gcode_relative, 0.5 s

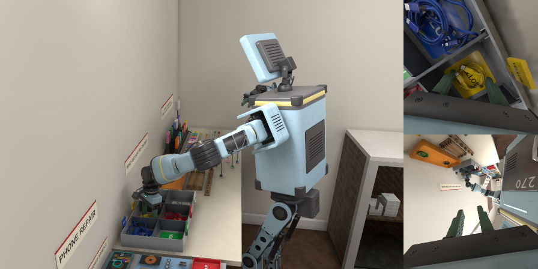R 346 -202 354, -10 98 -20, -99 -12 -9, 31. L 312 620 19, 2 10 -99, 98 -22 0, 68. Base. Camera -604 1449 872, 57 -74 -35, -78 -62 3

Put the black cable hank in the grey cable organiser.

T2 G91 G1 X0.1 Y0.1 Z0.3 A0.0 B0.0 C0.0 S83.0
